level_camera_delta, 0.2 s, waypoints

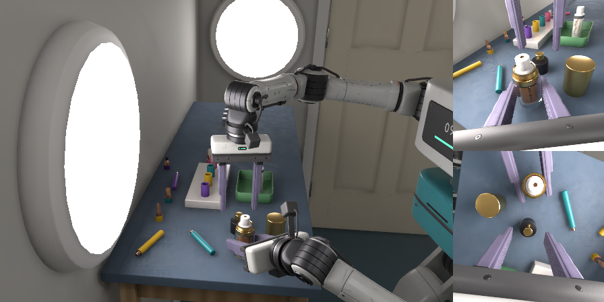R 39 517 879, 0 100 0, -100 0 -9, 62. L 46 564 798, -42 42 80, 89 0 46, 43. Base. Camera 590, 1 40 92, 100 -2 0

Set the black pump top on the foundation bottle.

R499504499500500500494 L500500500501499500490 B500500500
